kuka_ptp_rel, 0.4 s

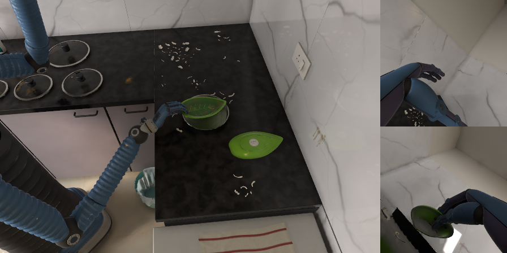R joints 5 18 0 108 -68 -26 69, 771 -451 979, 85 -43 -31, 35 0 94, 0, tips 15 29 145, 23 46 142, 6 43 143, -10 44 138. L joints 62 3 -28 117 4 -86 104, 726 -68 1509, 61 -77 -15, -79 -60 -14, 116, tips 15 27 139, 23 -111 142, 6 -111 142, -11 -112 137. Torso joints 460. Camera 196 -1000 1895, 45 40 -80, 64 -76 -2

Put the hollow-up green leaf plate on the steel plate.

R: PTP_REL {A1 0.31, A2 1.91, A3 -1.49, A4 0.61, A5 9.65, A6 -3.41, A7 -6.97}
R: GRIP(0.0)
R: SET_thumb({thumb_x 0.1, thumb_y -1.0, thumb_z 0.4})
L: PTP_REL {A1 -0.02, A2 0.01, A3 0.01, A4 -0.04, A5 0.02, A6 0.05, A7 0.00}
